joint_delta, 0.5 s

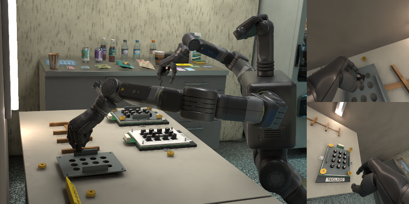R joints 142 80 -109 116 -94 79 -144, 448 -368 187, 0 1 -100, 100 0 0, 19, tips 15 24 124, 15 70 125, 6 44 74, -10 40 66, -22 40 59. L joints 114 47 -108 80 70 -65 84, 660 329 85, 12 -20 -97, -76 -64 4, 7, tips 15 -32 124, 16 -62 125, 7 -45 62, -10 -43 56, -22 -41 51. Torso joints 207. Base. Camera 273 1536 568, 12 -96 -25, -99 -14 6

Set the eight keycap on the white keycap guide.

R500499500499500500500499t500500500i500499500m500500500r500500499l500500500 L524516521720546503459493t501487496i502513496m500500500r500500500l501501501 B500500500
